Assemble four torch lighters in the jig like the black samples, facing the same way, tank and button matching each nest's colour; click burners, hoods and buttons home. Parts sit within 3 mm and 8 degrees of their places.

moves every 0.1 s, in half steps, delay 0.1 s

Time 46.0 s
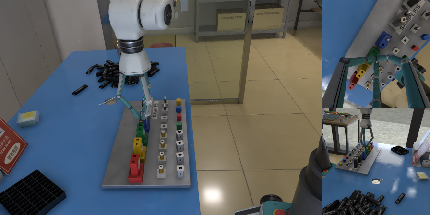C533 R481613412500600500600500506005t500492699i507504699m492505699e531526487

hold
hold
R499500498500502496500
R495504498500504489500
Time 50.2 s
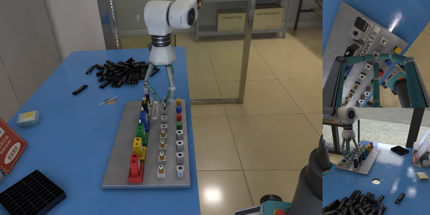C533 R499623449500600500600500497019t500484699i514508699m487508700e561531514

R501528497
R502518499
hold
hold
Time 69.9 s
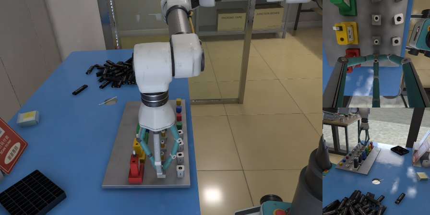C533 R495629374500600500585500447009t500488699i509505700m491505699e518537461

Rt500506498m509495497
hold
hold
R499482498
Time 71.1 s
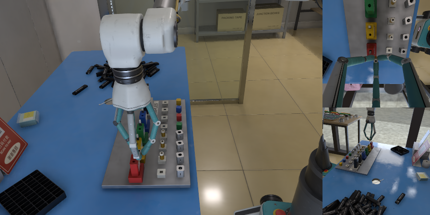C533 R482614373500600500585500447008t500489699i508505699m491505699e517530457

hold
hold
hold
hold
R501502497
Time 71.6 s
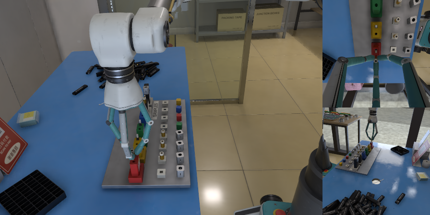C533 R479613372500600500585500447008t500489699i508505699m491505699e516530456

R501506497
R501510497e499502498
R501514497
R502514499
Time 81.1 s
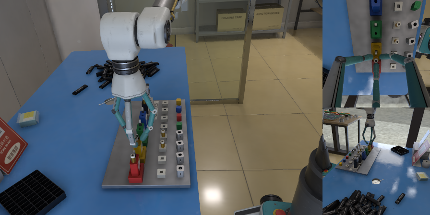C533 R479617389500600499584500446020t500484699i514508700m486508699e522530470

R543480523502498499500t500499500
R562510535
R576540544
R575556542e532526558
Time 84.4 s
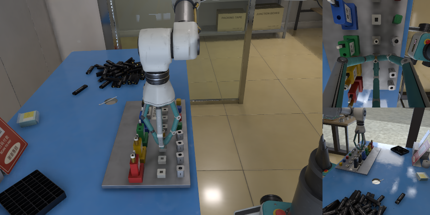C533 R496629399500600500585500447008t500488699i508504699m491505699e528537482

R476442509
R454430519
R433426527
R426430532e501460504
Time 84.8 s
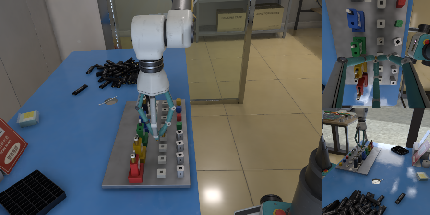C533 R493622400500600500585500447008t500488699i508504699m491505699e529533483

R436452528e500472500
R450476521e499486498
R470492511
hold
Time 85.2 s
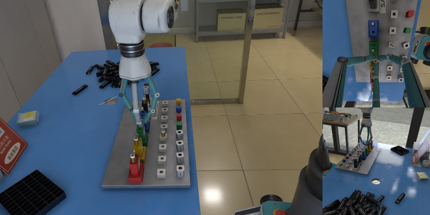C533 R481613405500600500585500447008t500488699i508504699m491505699e529527483

hold
hold
hold
R502502499499500503500
R504506500498500505500
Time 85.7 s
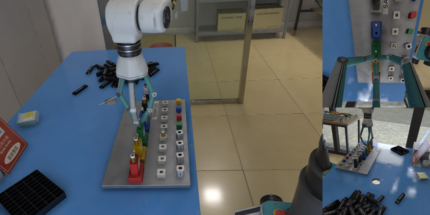C533 R480613406500600500585500447008t500488699i508504699m491505699e529527483

R504510500
R504512499497500503500i495496498
R501514497
R502514499
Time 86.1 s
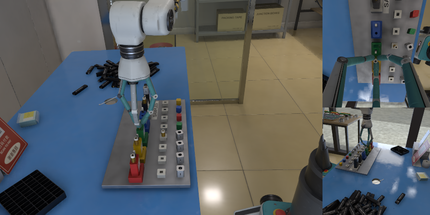C533 R480615406498600498585501447008t500488699i508504699m491505699e530528484

R502510499
hold
hold
hold
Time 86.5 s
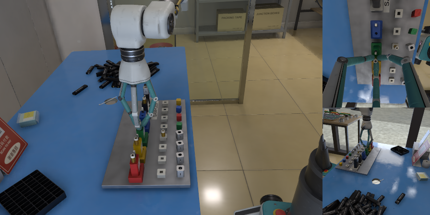C533 R480617406498600498585501447008t500488699i508504699m491505699e530530485

hold
Rt500503500i496498499m504497499
Rt500501500i499499500m501499500
Rt500499500i501500500m499500500
Ri501501500m499501500
Rt500498500i502501500m498501500
Rt500497500i502501500m498501500
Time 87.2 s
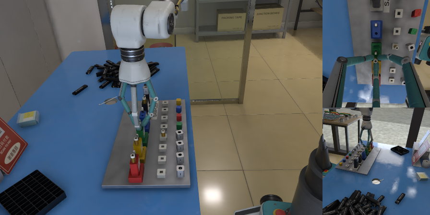C533 R480617406498600498585501447011t500487699i509505700m489506700e530530485

Rt500497500i504502500m497502500
Ri504503500m497502500
hold
hold
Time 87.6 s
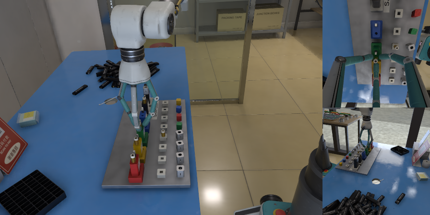C533 R480617406498600498585501447019t500484699i514508700m486508700e530530485

R501494497
R506478500
R513466501502500499500
R533472509
R552494515501500497500
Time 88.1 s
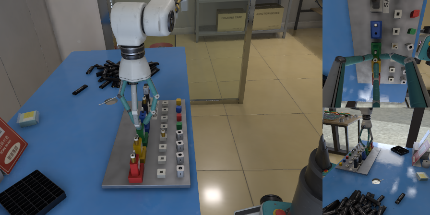C533 R481615406498600498585501447021t500484699i514508700m485508700e530529485

R570526521503502497500
R577550523e526522535
R566558518
R549552512501500497500
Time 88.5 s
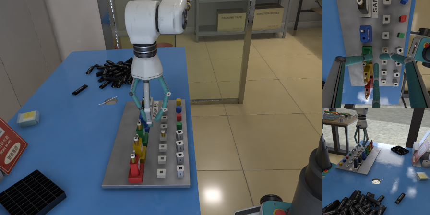C533 R490617409499600499585501447021t500484699i514508700m485508700e534530490

R530534506
hold
hold
hold
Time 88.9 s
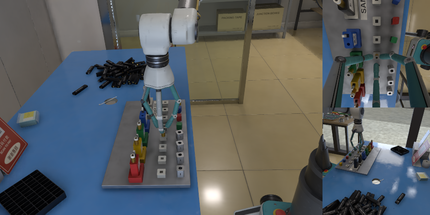C533 R496624411500600500584500447021t500484699i514508700m485508700e536533492

hold
R501510497
R501520497
R501526497
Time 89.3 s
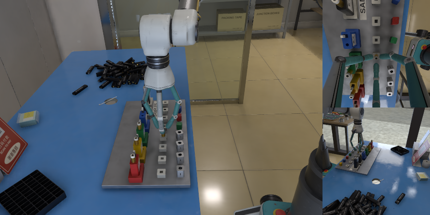C533 R497625411500600500585500447021t500484699i514508700m485508700e536533492

R501524497
hold
hold
hold
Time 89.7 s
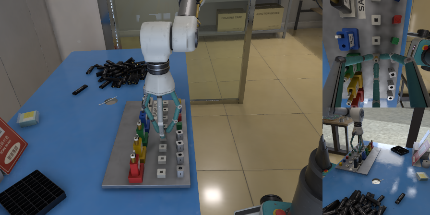C533 R497629411500600500585500447021t500484699i514508700m485508700e535536492

Rt500502501i497498500m503498500
Rt500504501i495497500m505497500
Rt500505500i495497500
Rt500506500i495497500m505497500
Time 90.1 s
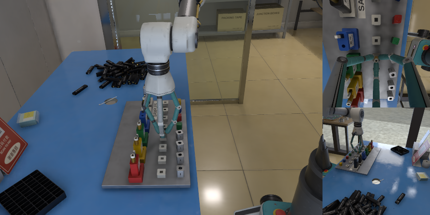C533 R497629411500600500585500447015t500486700i512507700m488507700e535536492

Rt500506500i495497500m505497500
Rt500503499i496498499m503498499
Rt500506497i491495496m508495496
Rt500507496i490494495m510494495
hold
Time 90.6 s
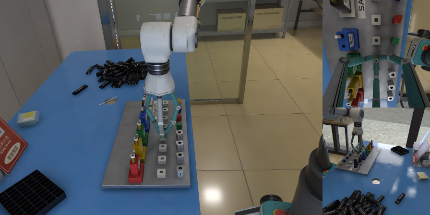C533 R497629411500600500585500447008t500489700i508505700m491505700e535536492

Ri492495496m509495496
hold
hold
R500482500
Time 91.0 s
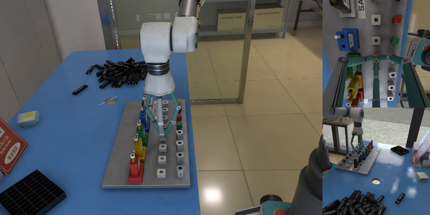C533 R497629411500600500585500447008t500490699i508505699m491505699e535536492

R495462504
R475442518
R454430532
R436426545
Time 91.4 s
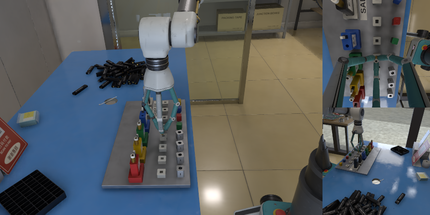C533 R495625412500600500585500447008t500490699i508505699m491505699e536534493

R428432552e511460511
R435452548
R449474536
R470492522
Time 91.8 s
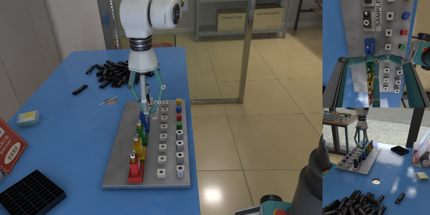C533 R485614420500600500585500447008t500490699i508505699m491505699e537527494

hold
hold
hold
hold
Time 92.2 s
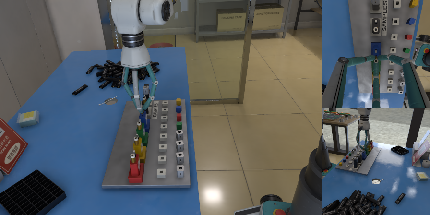C533 R481613423500600500585500447008t500490699i508505699m491505699e537527495

R501500497
R501504497
R501510497
R501514497
R501514497
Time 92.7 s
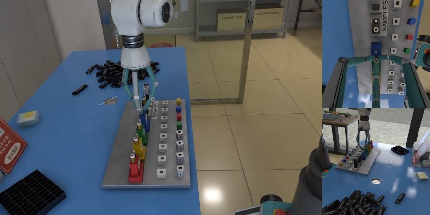C533 R481615423500600500585500447008t500490699i508505699m491505699e537527494

R501512497
R501508497
hold
hold
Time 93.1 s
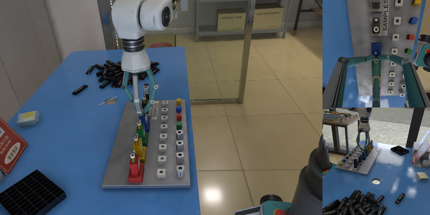C533 R480617423500600500585500447008t500490699i508505699m491505699e537529494

hold
Rt500504499i493496497m507496497
Rt500501499i498499499m502499499
Rt500499500i501500500m499500500
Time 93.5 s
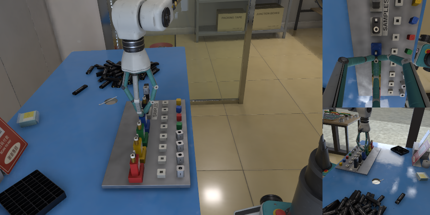C533 R480617423500600500585500447008t500490699i508505699m491505699e537529494

Rt500499500i501501500m499501500
Rt500498500i502501500m499501500
Rt500498500i502501500m498501500
Rt500497500i503502500m497502500
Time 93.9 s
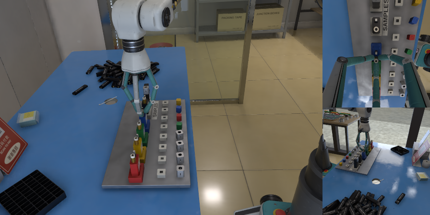C533 R481617423500600500585500447012t500487699i511506699m489506700e537529494

Rt500497500i504502500m497502500
hold
hold
R502496499m499500500
R502488499
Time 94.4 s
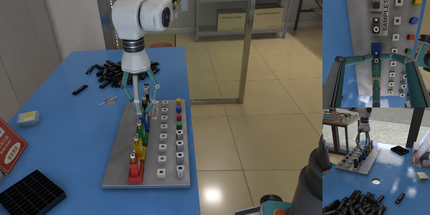C533 R480617423500600500585500447020t500484699i515509700m486508700e537529494

R502478499t500501501i498499500m503498500
R501468497t500504501i496497500m505497500
R501466497t500505500i496497500
R500474496t500502500i499499500m501499500
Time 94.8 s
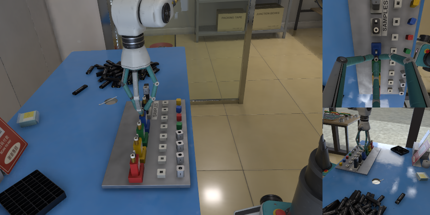C533 R481614423500600500585500447014t500487700i512507700m489506700e537528495

Rt500506498i493496498m507496498
Rt500502500i498499500m501500500
Rt500504498i495498498m505497498
Rt500500501i500500501m500500501
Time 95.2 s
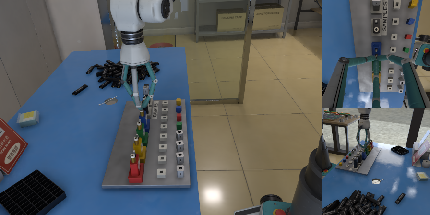C533 R480612423500600500585500447002t500492698i506504698m494503698e537526494

Rt500503501i498499501m503499501
Ri498499501m502499501
Rt500505500i496498500m504498500
Rt500504498i496498498m504497498
Rt500506498i494496497m507496497
Ri493496497
Ri494496498
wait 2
R502506499
R502516499
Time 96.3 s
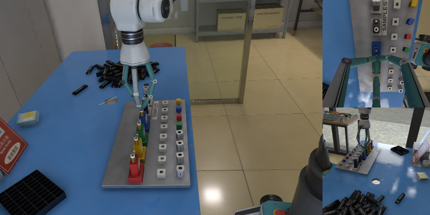C533 R480612423500600500585500447000t500495700i505503700m495503700e537526494

R504534500
R506546500
R508542499t500507497i491495496m510494496
R508538499t500508497i490494497e501514502
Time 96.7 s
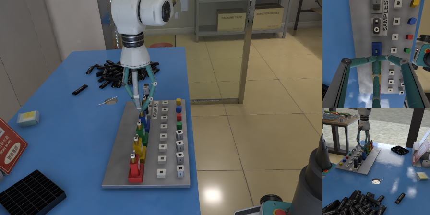C533 R480614423499600500585501447000t500495699i505503699m495503699e537528495

R504516500
R502494499
R500480487
R499470468
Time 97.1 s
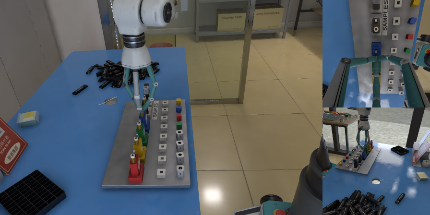C533 R481614423499600500585501447000t500495699i506504699m495504699e537528494

R499468439
R500476415t500508497i489494495m511493495
R500494413t500509497i488493495m512492495e458496443
R499508423t500510496i487492494m514491494
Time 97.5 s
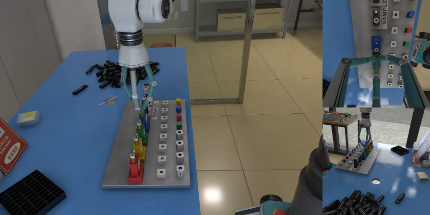C533 R480611418500600500585500447000t500495699i505503700m496503699e533526490

R499516451t500511496i485491493m515491493
R501524474t500513495i484491492m516490492
R505538490t500514495i483490492m518489492
R507548497t500506498i492495497m508494497
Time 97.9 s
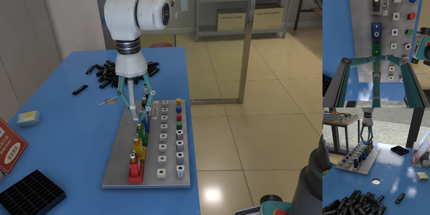C533 R480612406500600500584500446000t500496699i505503699m496503699e529526483

R508544499t500504499i495497498m505497498
R505538502t500504499i495498499
R503518501t500507498i491496498m509495498
R501496497t500507498
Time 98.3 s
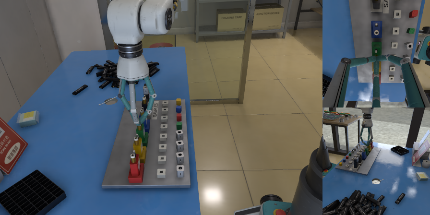C533 R480614406498600499585501447000t500495699i505502698m496503698e529528483

R500480487m509494498
R499470468t500509497i490495497m510494497e487480477
R499470441t500510496i488494495m512493495e478480459
R501478416t500511496i487492494m514492494
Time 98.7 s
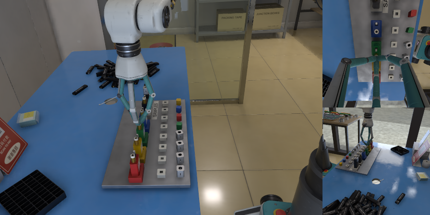C533 R480613405500600500584500446000t500495699i505503699m496503700e528527482

R500494415t500511496i485492494m515491493
R500508425t500512495i484491493m516490492
R500518453t500513495i483490492m517489492
R501526474t500514494i482489491m519488491
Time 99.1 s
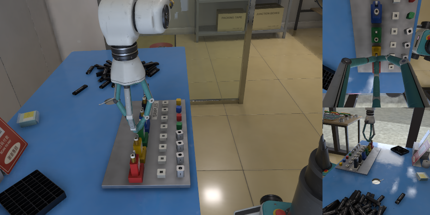C533 R479611392500600500584500446000t500496699i505503699m496503700e523526472

R504538492t500507498i491495496m509494496
R506546498t500503499i495497498m505496498
R507544502m505497498
R505538502t500506498i491495497m508495498
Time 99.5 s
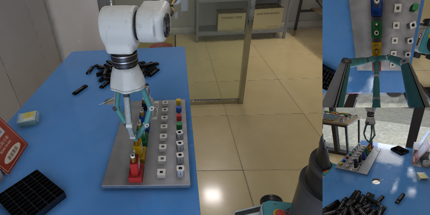C533 R479614389499600499585500447000t500495699i506503699m496503698e521528470

R503516501t500508497i489494496m510494497
R501494497t500510497i487493495m512493497e496490495
R499480485t500511497i485492495m513492496
R499470468t500512496i484491494m515491495
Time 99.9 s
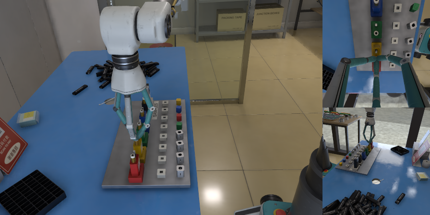C533 R479614389499600499585500447000t500495699i506503699m496503698e522529470

R501468440t500508497i489494496m510493496
R502478418t500509497i489494495m511493495
R501496416i487493495m512492495
R501510427t500511496i486492494m514491494
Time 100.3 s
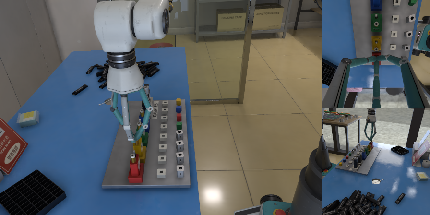C533 R479610382500600500585500447000t500495699i505503700m496503699e519526464

R502518452t500512495i485491493m515490493
R501524474t500513495i483491492m517490492
R504538492t500506498i493496497m507495497e497518493
R506546498t500504499i495497498m505496498
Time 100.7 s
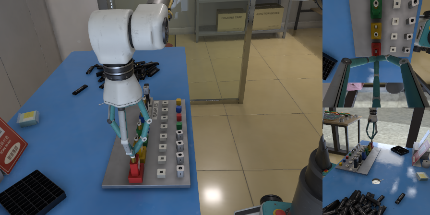C533 R479612372500600500585500447000t500496699i505503700m496503699e516528456

R507544502t500504499
Rt500507497i490495496m509494497
hold
hold
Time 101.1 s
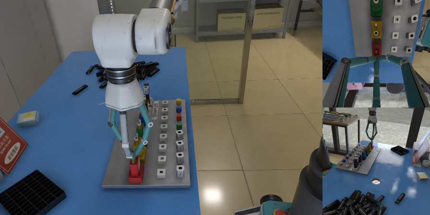C533 R479614372498600499585501447000t500495699i506503699m496503698e516529456

hold
hold
R503516501
R504496500t500507499
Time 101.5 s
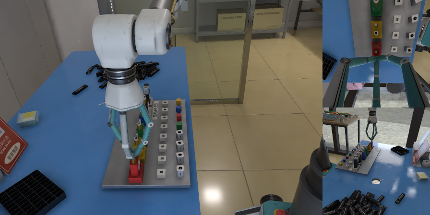C533 R479614372498600499585501447000t500495698i506503699m496503697e516529455

R520490501t500501500i496498499m503497500
R544490503t500491501i506504500m492503501
R579504505t500484500i513508500m485508501
R606522505t500486500m485509501e512506538
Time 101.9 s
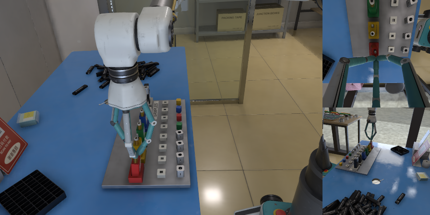C533 R482613372500600500584500447007t500489699i509505699m492504698e517528456

R622542508i508505501m492505501e513516534
R622552508e511524530
R601554507
R573552503
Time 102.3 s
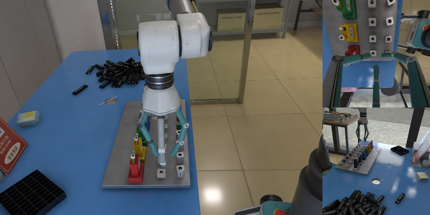C533 R500620374499600500585500447032t500478699i519511700m481511700e518530462

R543536501
hold
hold
hold
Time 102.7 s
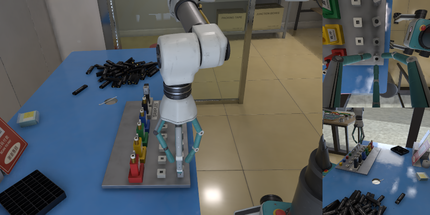C533 R508625374500600500584500446032t500478699i519511700m481511700e519534463

R501500497
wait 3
R501500497
hold
hold
R501512497
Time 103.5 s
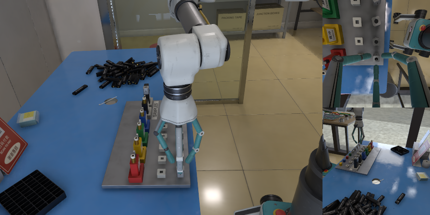C533 R508626374500600500585500447032t500478699i519511700m481511700e519534463

R501522497500502500500
R501528497
R502526499
R502518499
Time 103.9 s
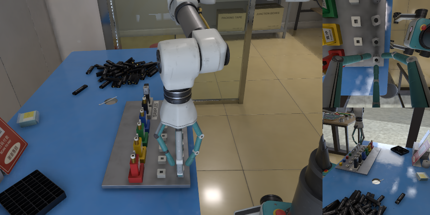C533 R508629374500600500584500446032t500478699i519511700m481511700e519536463

hold
hold
Rt500502501i497498500m503499500
Rt500507501i492495500m508496500
